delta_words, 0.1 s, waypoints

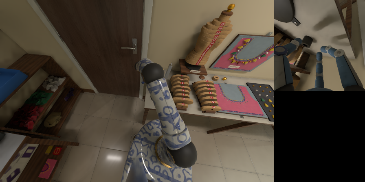R 165 684 576, 58 79 19, -31 0 95, 41, tips 0 -61 147, 10 6 147, -10 6 147. Base. Camera 744, 0 85 53, 100 0 0

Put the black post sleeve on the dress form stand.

R right 25 up 3 near 11 ccw 4 close 1t500500500i500500500m500500500 B500500500
